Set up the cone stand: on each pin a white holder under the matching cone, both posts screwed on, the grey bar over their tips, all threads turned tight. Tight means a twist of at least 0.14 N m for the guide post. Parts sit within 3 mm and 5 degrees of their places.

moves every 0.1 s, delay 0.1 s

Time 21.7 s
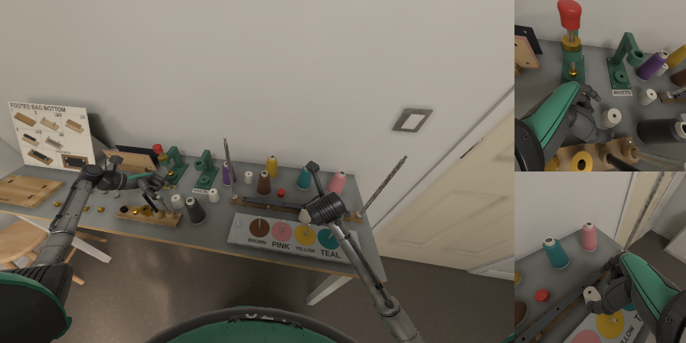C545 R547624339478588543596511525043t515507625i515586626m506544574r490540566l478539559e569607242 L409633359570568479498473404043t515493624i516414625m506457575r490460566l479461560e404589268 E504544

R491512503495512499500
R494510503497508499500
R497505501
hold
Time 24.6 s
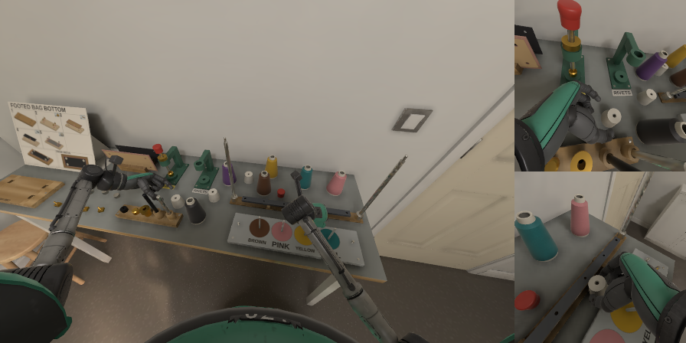C545 R544641341487590541599510509021t515520624i515568625m507544570r490540562l479540556e565607245 L409633360570568479498473404043t515493624i516414625m506457575r490460566l479461560e404589269 E504544

R501498500
R504488500m500500497r500501497l500500498e508498505
R507477500e512498506
R510473499502495501500m500500497l500501498
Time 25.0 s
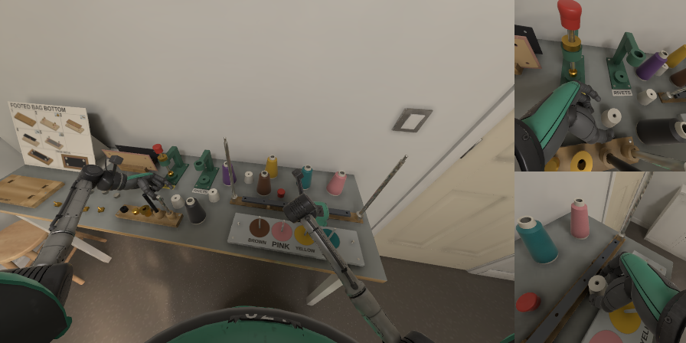C545 R545638341487590541599510509021t515520624i515568625m507544566r490541558l479540554e566607246 L409633360571568479498473404043t515493624i516414625m506457575r490460566l479461560e404589269 E504544

R512475498504490501500
R512477497506486501500m500501498r499501499l500501498
R513479496507484502500
R513481494507483502500
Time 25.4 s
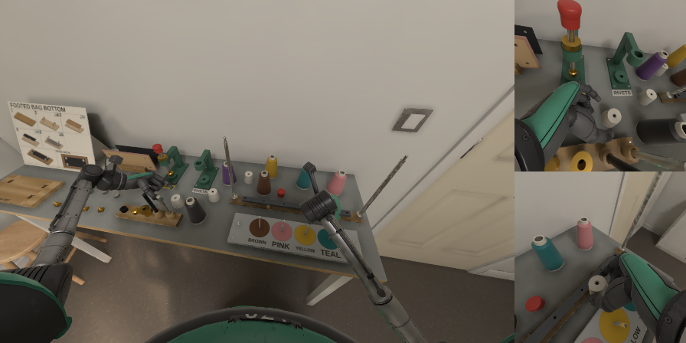C545 R550627341479587544596511525021t515520624i515568625m507544564r490541557l478541552e575605243 L409633359571568479498473404043t515493624i516414625m506457575r490460566l479461560e404589269 E504544

R513483491508483502500r500501499l500501499
R513486488508483502500e538482470
R512489486507483502500e539477468
R511492483507483502500e537473466
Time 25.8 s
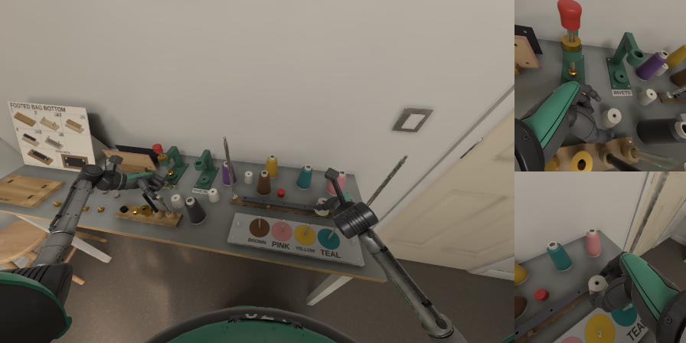C545 R555620336465582546586509550022t515520624i515568625m507545563r490542556l478542551e589600231 L408633359571568479498473404043t515493624i516414625m506457575r490460566l479461560e404589269 E504544

R510495481508483502500e536468464
R509497479508483502500
R508497480507483502500
R507498483507483502500
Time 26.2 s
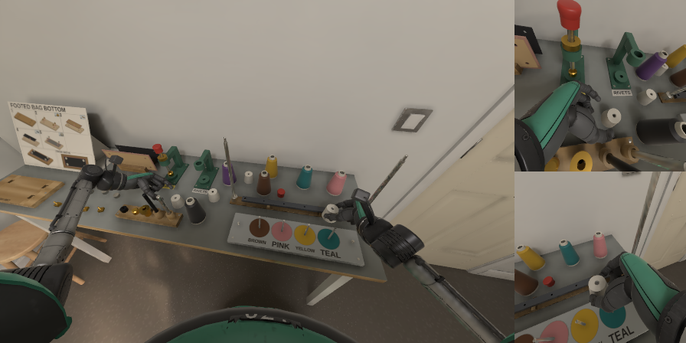C545 R558618328451576543571505571022t515520624i515568625m507545563r490542556l478542551e605587217 L409633360571568479498473404043t515493624i516414625m506457575r490460566l479461560e404589269 E504544

R506499485507485502500
R506500485505489501500
R505501485503494501500
R503501490502497500500
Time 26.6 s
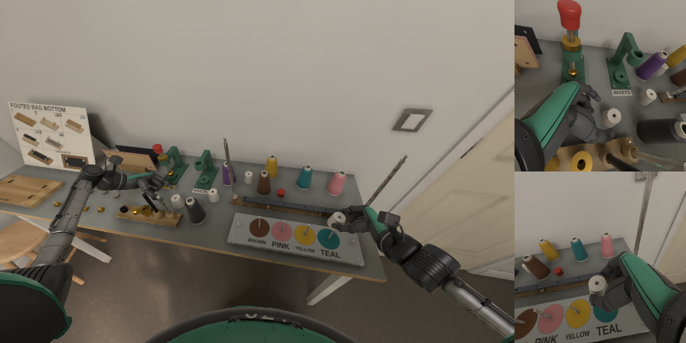C545 R560618321441571539556501583022t515520624i515568625m507545563r490542556l478542551e613572208 L408633359571568479498473404043t515493624i516414625m506457575r490460566l479461560e403589269 E504544

hold
R500500500500500500500
R500500501
hold
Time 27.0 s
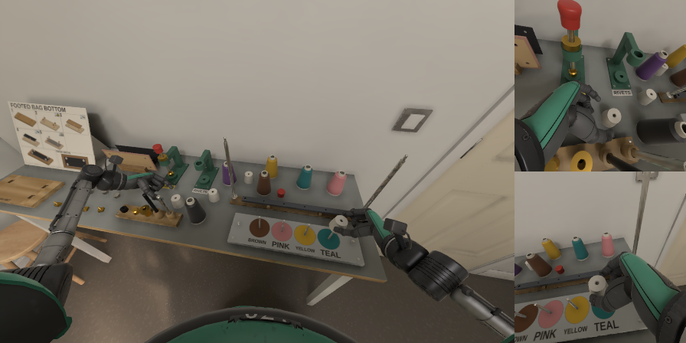C545 R561618319441571539554500584022t515520624i515568625m507545563r490542556l478542551e614570205 L409633359570568479498473404043t515493624i516414625m506457575r490460566l479461560e404589269 E504544

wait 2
R500501500
R499503500
R499505500
R499505500
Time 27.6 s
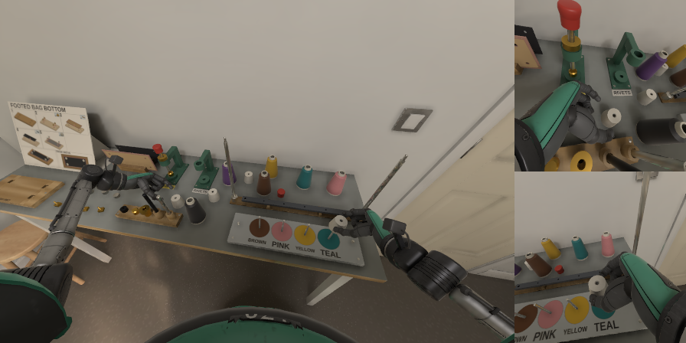C545 R561619319441571539554500584022t515520624i515568625m507545563r490542556l478542551e613571205 L409633359570568479498473404043t515493624i516414625m506457575r490460566l479461560e404589269 E504544

R500505500
R500506500
R500506500e500501502
hold
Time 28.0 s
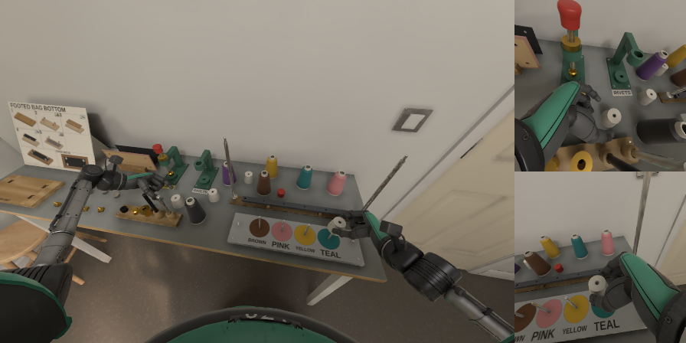C545 R560621319441571539554500584022t515520624i515568625m507545563r490542556l478542551e612572205 L409633359570568479498473404043t515493624i516414625m506457575r490460566l479461560e404589269 E504544

hold
R500501500 L501501500i500501500
R501510500 L506505498t500495500i500506500
R501520500 L512510497
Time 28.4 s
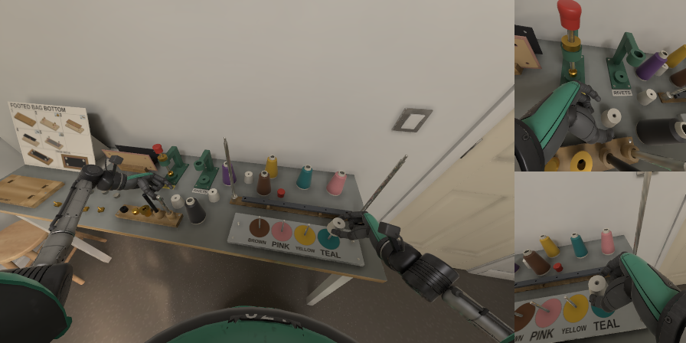C545 R560622319441571539554500584022t515520624i515568625m507545563r490542556l478542551e612572205 L409633360570568479498473404042t515493624i516415625m506457575r490460566l479461560e404589268 E504544

R500527500 L515513496i500505500
R500527500 L515513495t500496500i500505500
R500522500 L513511496i500505500
R500517500t500519496r500501500 L510510497t500496500i500505500
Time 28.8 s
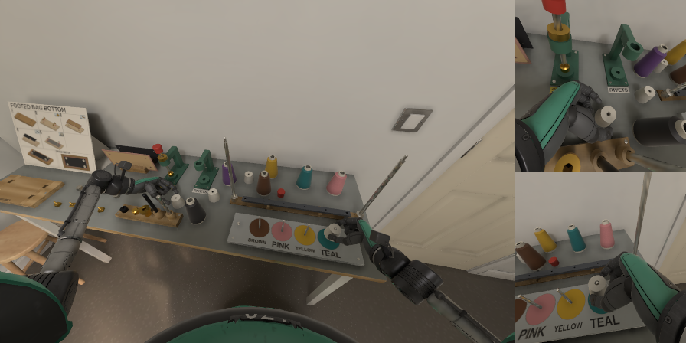C545 R560632319441570539554500584022t515520624i515568625m507545563r490542556l478542551e609577205 L414638358570568479498473404034t515488624i516421625m506457575r490460566l479461560e406592266 E504544

R500514500 L506506498t500496500i500504500
R500512500 L502502499t500496500i500504500
Lt500496500i500504500
Lt500496500i500504500
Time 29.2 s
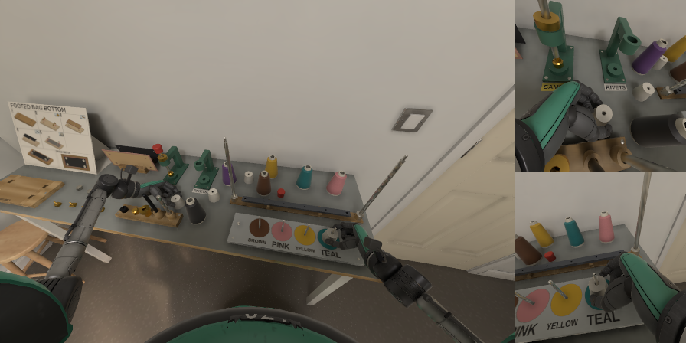C545 R560639320440570539554500584022t515520624i515568625m507545563r490543556l478542550e606580205 L417641357570568479498473404026t515483624i516427625m506457575r490460566l479461560e407593265 E504544

R500501500 Lt499496500i499504500
Lt500498500i500502500m500500499
Lt501491498i501508498m500500497r500500498l500500498
Lt501485497i502514496r500500497
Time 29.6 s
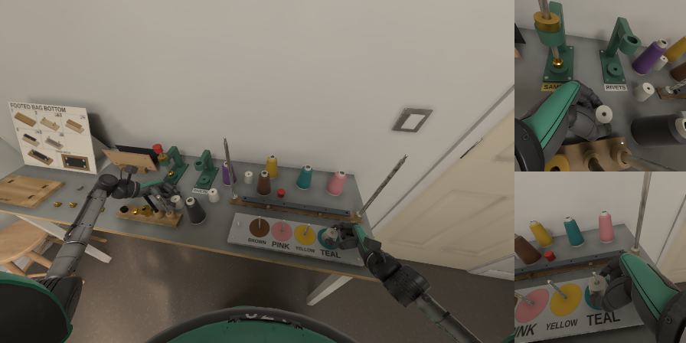C545 R560639320440570539554500584022t515520624i515568625m507545563r490543556l478542550e606580205 L417641357570568479498473404023t515481625i515429626m506457574r490460566l479461560e407593265 E504544

Lt501483497i502516496m500500497r500500497l500500497
Lt501483497i502517496m500500497r500500497
Lm500500497r500500497l501500498
Lt501483496m500500497r500500497l501499498
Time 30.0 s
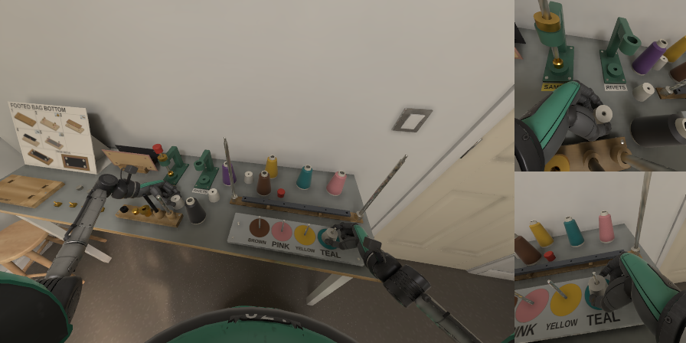C545 R560639320440570539554500584022t515520624i515568625m507545563r490543556l478542550e606580205 L417641357570568479498473404021t515479624i516431625m506456570r490460562l479461557e407593265 E504544

Lm500500497r500500497l501499498
Lm500500497l500500498
Rt500514497i503487497 L501498501m500500497r500499497l500500498
Rt500505499i501496499 L502488503
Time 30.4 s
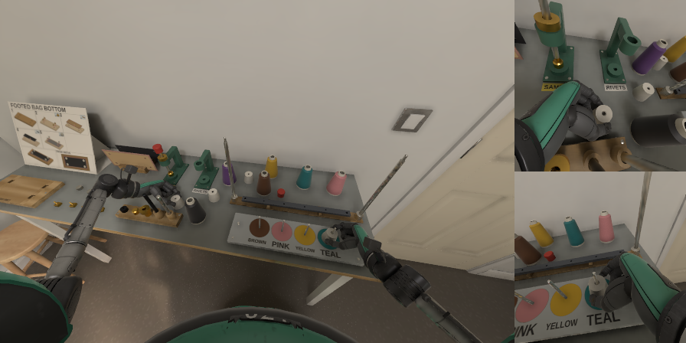C545 R560639320440570539554500584022t515520624i515568625m507545563r490543556l478542550e606580205 L417641357570568479498473404020t516479624i516430625m506456566r490460559l479460554e407593265 E504544

R501500500t500499500i500501500 L503475505500501500500m500499498l500499498
R501499500t500499500i499501500 L506462507500502500500
R501496500t499498500i499501500 L510454507500503500500m500499498r499499499
R502487499t500498500i500502500 L517451503500503500500
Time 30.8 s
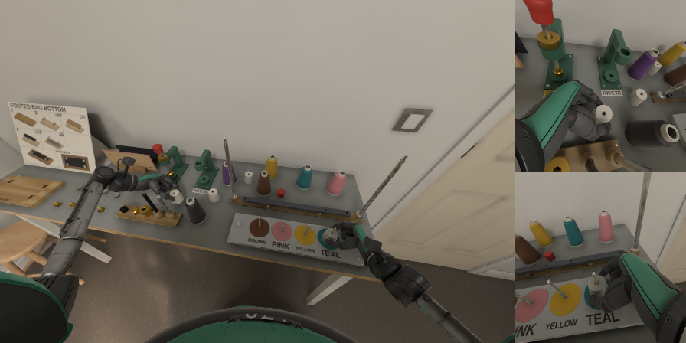C545 R561639319441571539554500584024t515518624i515570626m507545563r490543556l478542550e606580205 L419631359570568478496473404021t516479624i516430625m506456564r490459557l479459552e406592265 E504544

R503476498t500495500i500507500m500500502r500499501l500499501e512485499 L524453497500503500500
R499465498500501500500t500491500i500512500m500499505r500500503l501497503e513483499 L533461490500503499500r500499499l500499499
R494460503500502501500t500488500i500515500m500500506r500499504l500499504e509489502 L538468486500503499500
R490469519501504501500t500492500m500500506r500499503l500499503e502507515 L542474482500503499500
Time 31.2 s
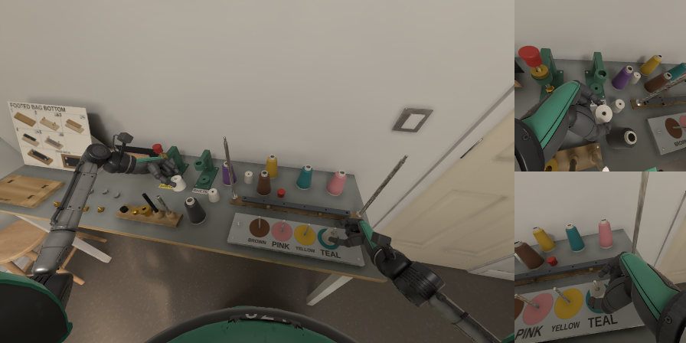C545 R561629319441571539555500584033t515513625i514577626m507544565r490543557l478540552e610575204 L428612358569568475493473404021t516479624i516430625m506455563r490458556l478459551e404591265 E504544

R489482536502505501500t500497500m499500505r500497504l501499505 L544480479500503499500
R492490546502508502500m499499504r500498504l501499504 L546486479499503499500
R497492548502510503500m500499503r500498503l501500504 L548490480499503500500
R499492548502509503500r500500502 L549495480500503500500
